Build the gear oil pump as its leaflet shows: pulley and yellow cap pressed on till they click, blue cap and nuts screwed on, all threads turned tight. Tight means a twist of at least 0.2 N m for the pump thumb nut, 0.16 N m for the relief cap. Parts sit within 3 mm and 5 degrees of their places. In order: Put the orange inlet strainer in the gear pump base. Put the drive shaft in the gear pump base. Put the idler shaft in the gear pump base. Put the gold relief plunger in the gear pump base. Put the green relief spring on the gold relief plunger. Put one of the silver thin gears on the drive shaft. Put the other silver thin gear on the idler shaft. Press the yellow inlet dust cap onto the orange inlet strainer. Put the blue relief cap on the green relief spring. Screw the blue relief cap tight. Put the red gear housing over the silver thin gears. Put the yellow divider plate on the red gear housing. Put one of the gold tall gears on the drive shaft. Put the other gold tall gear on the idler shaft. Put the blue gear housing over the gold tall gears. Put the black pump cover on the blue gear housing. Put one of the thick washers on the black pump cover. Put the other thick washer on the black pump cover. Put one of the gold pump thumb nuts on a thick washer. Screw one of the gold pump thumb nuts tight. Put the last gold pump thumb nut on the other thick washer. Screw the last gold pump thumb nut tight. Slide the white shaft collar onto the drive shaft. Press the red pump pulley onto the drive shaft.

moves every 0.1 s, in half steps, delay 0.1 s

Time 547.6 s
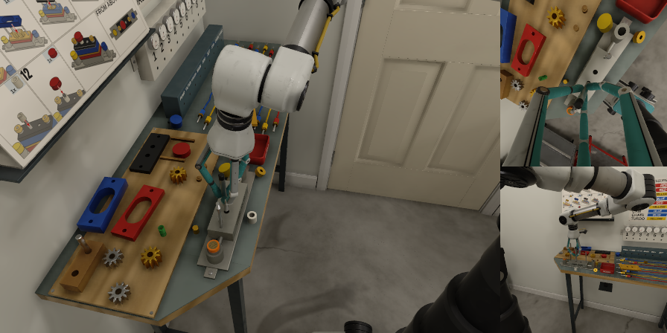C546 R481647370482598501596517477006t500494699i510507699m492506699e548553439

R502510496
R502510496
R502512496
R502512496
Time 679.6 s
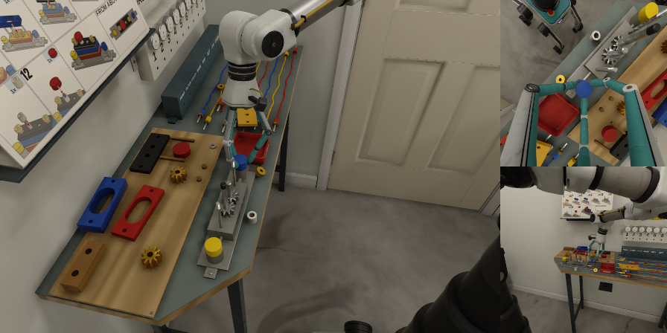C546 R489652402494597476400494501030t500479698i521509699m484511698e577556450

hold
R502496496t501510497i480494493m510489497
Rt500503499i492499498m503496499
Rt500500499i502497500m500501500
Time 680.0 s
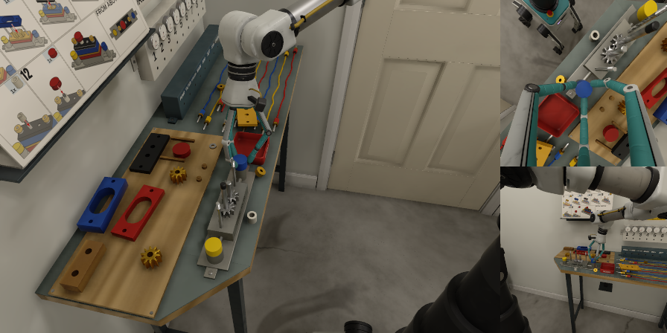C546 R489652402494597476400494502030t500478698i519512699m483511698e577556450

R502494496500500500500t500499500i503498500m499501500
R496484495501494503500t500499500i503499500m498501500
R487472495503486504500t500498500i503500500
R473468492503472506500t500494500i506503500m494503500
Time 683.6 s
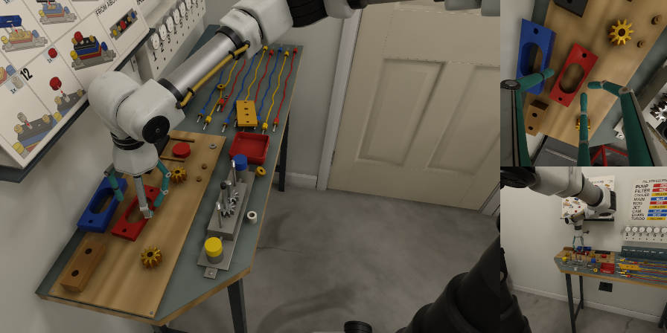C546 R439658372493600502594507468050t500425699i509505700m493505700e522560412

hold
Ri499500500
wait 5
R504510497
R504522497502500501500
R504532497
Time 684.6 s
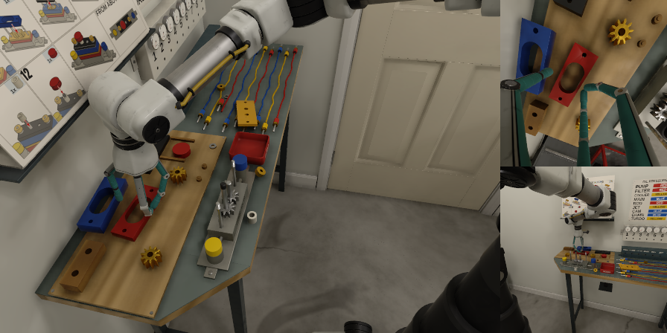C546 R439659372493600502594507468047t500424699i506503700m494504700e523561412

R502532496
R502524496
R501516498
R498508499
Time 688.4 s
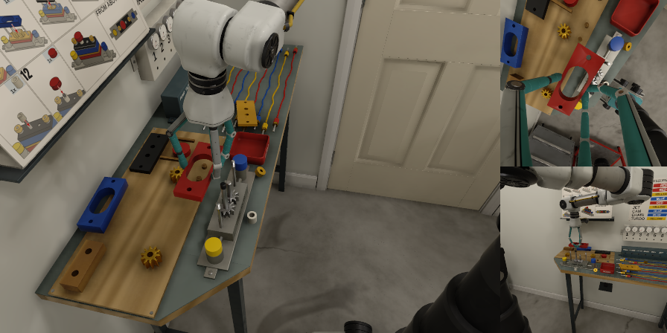C546 R481630373492600502597509476036t500445699i505507700m494507700e547547439

R561512497498496499500
R533512498
R515506497
R505500496501500498500e500496500
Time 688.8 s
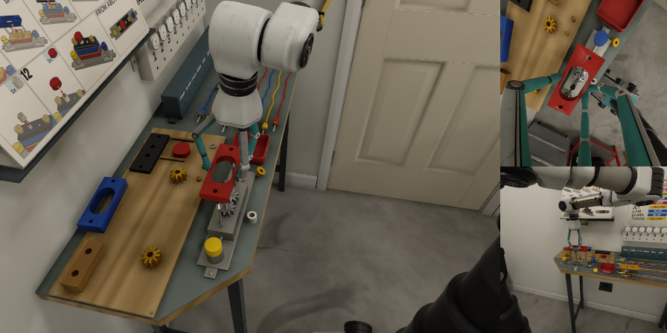C546 R489632373492600501597508478036t500445699i505507700m494507700e552548442

R502498496e503492504
hold
hold
hold
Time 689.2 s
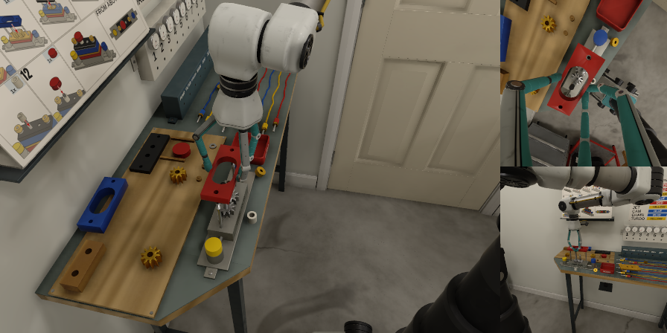C546 R489632373493600501597507478036t500445699i505507700m494507700e551548442

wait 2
R500504496502500496500
R500512496503500495500
R498512495
hold
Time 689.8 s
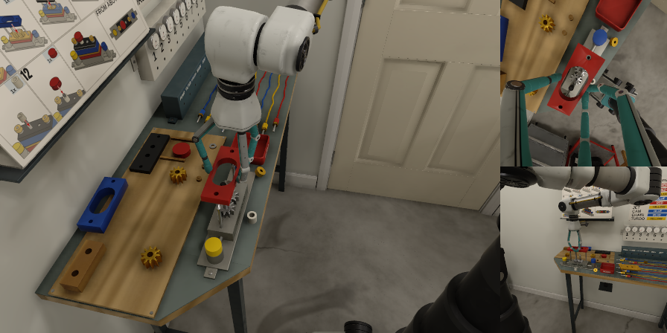C546 R489634372495600502597506478036t500445699i505507700m494507700e550548441

hold
R504496497500500500500
hold
hold
R501496498
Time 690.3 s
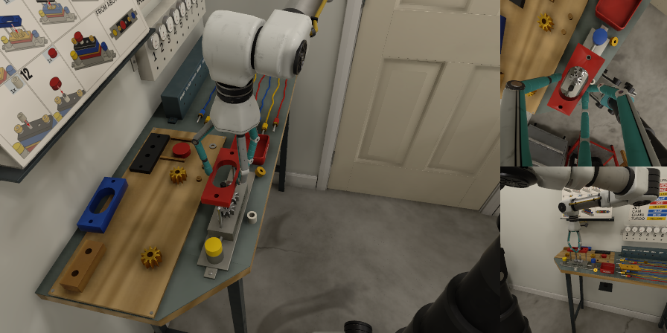C546 R489635372496600502597505478036t500445699i505507700m494507700e549548440

R501498498
R501500498
R501504498
R502506496
R502508496
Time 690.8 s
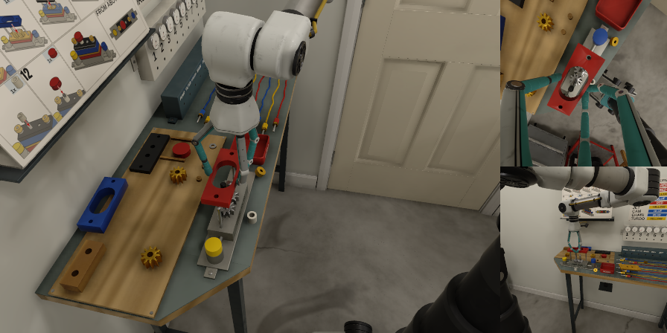C546 R489635372496600502597505478036t500445699i505507700m494507700e549549440

R502508496
R501508498
R502508496
R501508498
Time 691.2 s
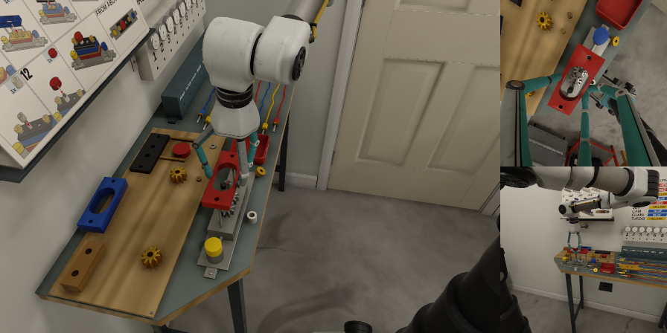C546 R489637372496600502597505478036t500445699i505508700m494508700e549550440

R502508496
hold
hold
hold
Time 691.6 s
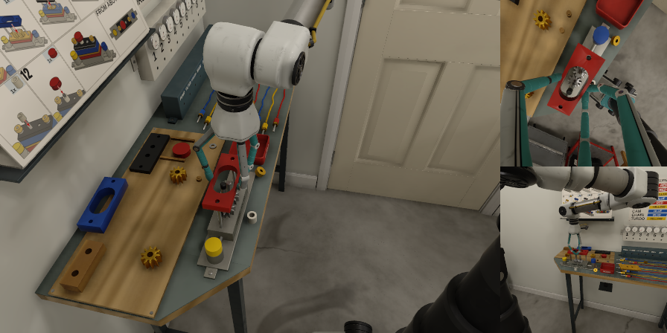C546 R489639372496600502597505478036t500445699i505507700m494507700e549550440

hold
R501514498
R501532498
R501552498
R502560496
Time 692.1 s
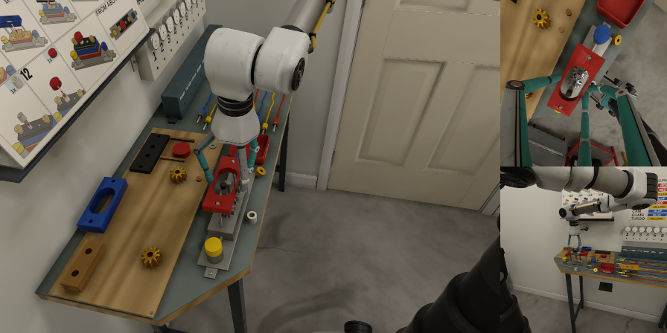C546 R489642372495600502597506478036t500445699i505507700m495507700e549552440

R501570498t500511500i501492499m500492499
R500560500t500516500i501490499m500490499
R505528498t500511501i502501501m501501501
R508510498t500505501i500504501m501504501
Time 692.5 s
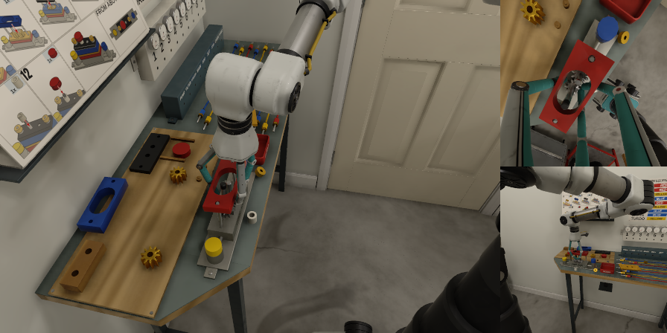C546 R488652373495600502597505478025t500457700i506497699m494497699e549557438

Rt500499502i499505501m501505501
Rt500494500i499504500m500504500
Rt500490499
Rt500488497
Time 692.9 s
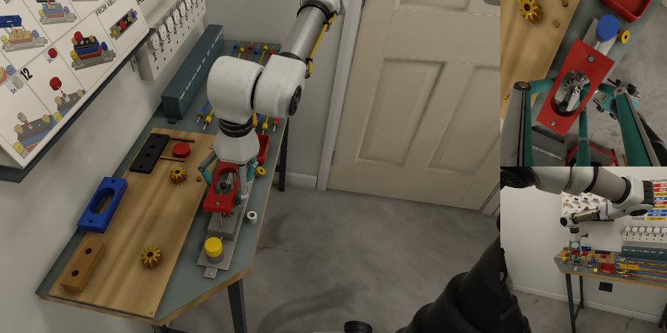C546 R489652372495600502597505478029t500450700i506503700m494503700e549557438

Rt500495498
Rt500504499
Rt500507501i499499500m501499500
Rt500510501i498498499m502499499
Rt500515501m502498499
Rt500518501i497496499m503496499
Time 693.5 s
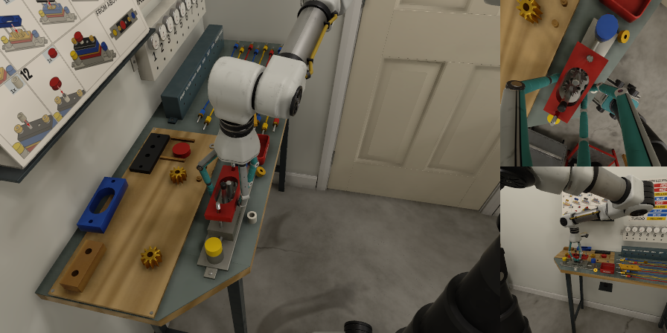C546 R489652373495600502597505478033t500447699i506505700m494505700e549557438

Rt500521500i497494498m503495498
hold
hold
Rt500502498i499495499m500495499
R505502496t500503496i499493498m501493498
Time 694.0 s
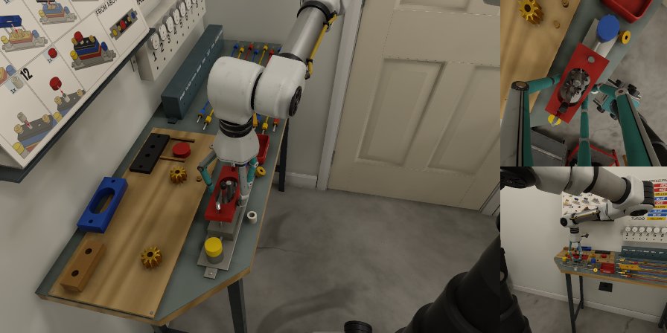C546 R488653373495600502597506478032t500450701i506506700m494506700e549557438

R505506496i499491498m501491498
R502510496t500510497i498490497m502490498
R501510498t500514499
R501510498t500519501m502493499
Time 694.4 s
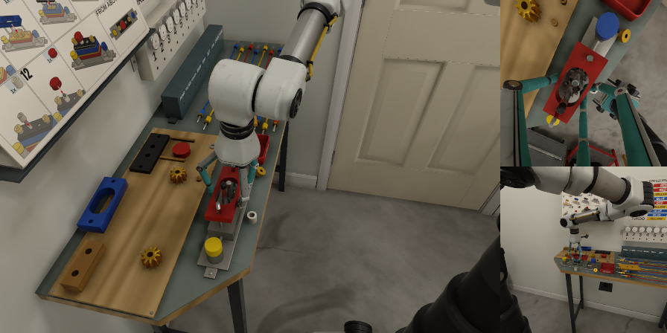C546 R489654372495600502597505478031t500447697i506502699m494501699e549558438

R501510498
R504512497
R504512497
Rt500500501i500503501m500503500
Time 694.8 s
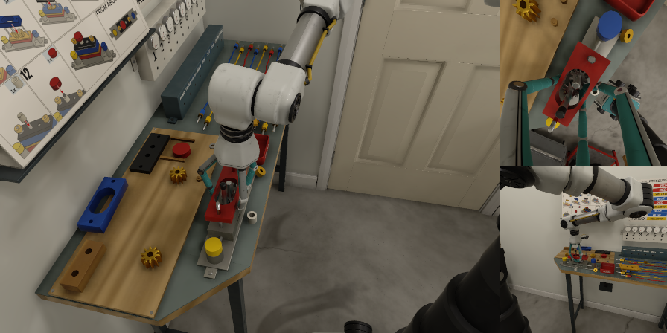C546 R488656373495600502597505478027t500451699i506501699m495500699e549559438

R505504496t500499501i499505502m500506500
Ri499507502m499509500
Ri499503501m500504500
Rt500504499i499499499m500499500
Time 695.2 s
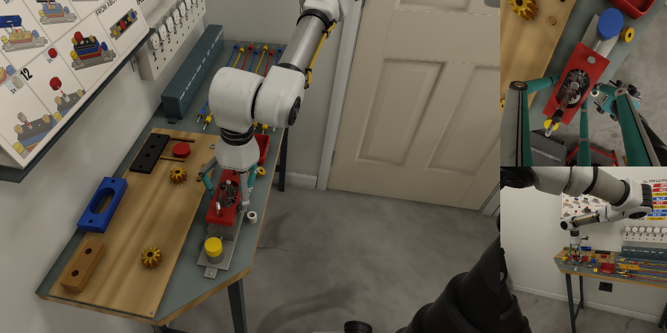C546 R488657373495600502597505478034t500448700i506507701m494507700e549559437

Rt500508499i500497499m501496500
Rt500511498i500497499m501496500
Rt500513498i500496499
Rt500514497i500494498m502496499
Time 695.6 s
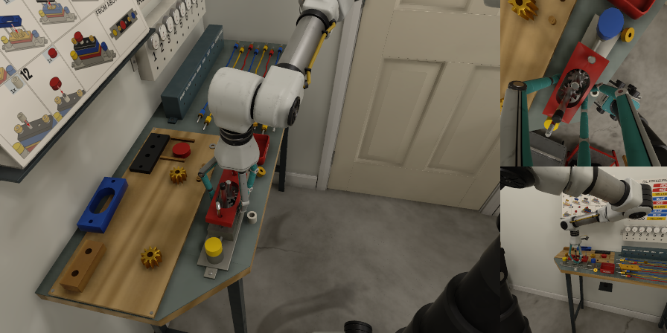C546 R488657373496600502597505478032t500449700i506506700m494505700e549559437

Rt500515498i499493498m502494499
Rt500515499i499491498m503493498
Rt500514500i498491498m502493498
Rt500513502
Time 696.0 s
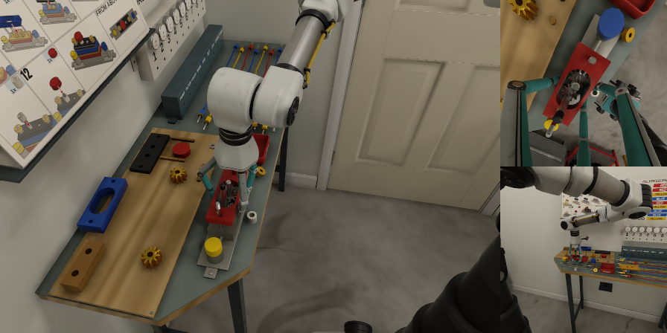C546 R488657373496600502597505478028t500451699i506503699m495503700e549559437

Rt500499501i502501500m496502500
Rt500473499i510506500m487508500
Rt500470498i513508500m488508499
Rt500470496i513508499m488508499
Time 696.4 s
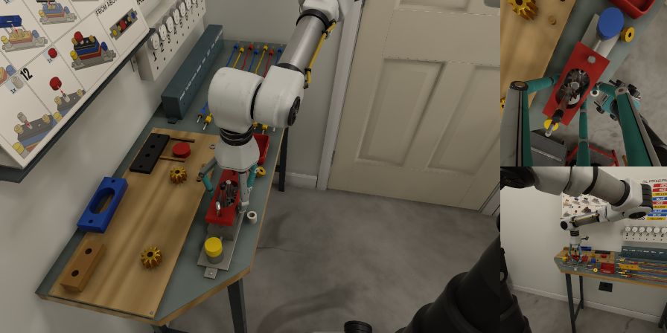C546 R489657372496600502597505478049t500435700i512507699m487507699e549559437

Rt500491499i509504499m497502500
Rt500503501i501499500m503497502
Rt500507502i494496501m506496501
Rt500505501i492496501m506496500
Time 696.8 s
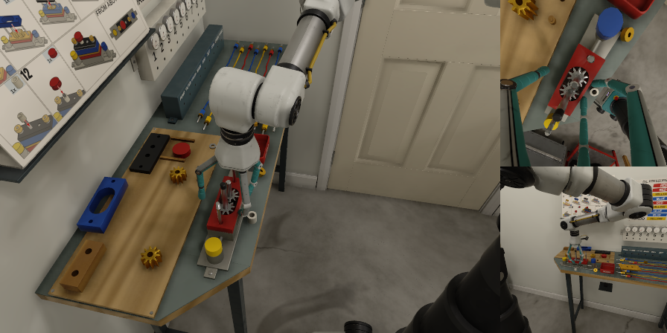C546 R489657372495600502597505478069t500421699i521511699m482510700e549559437

Ri494497500m508495498
Rt500501500i492495500m509493498
Ri490494499m509492498
Ri490493499m506492498
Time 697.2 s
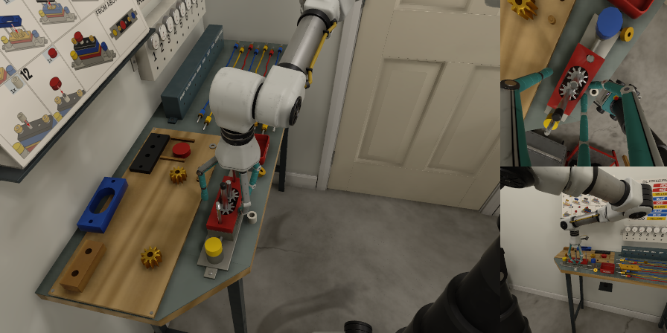C546 R489657372496600502597505478057t500424699i513508700m489508700e549559437

Ri493493498m502493498
Ri498493497m498494497
Ri503494497m495496498
hold
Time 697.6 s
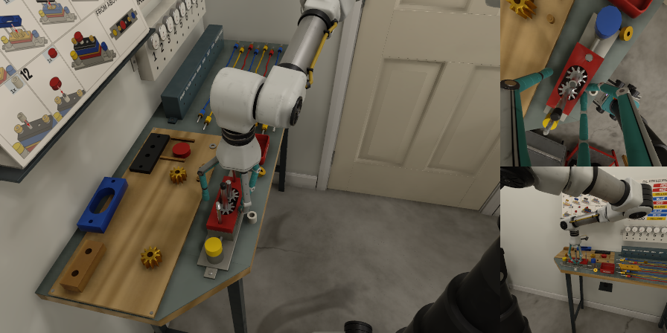C546 R489657372496600502597505478052t500424699i508506700m490506699e549560437

hold
hold
hold
R501496498
R505494498
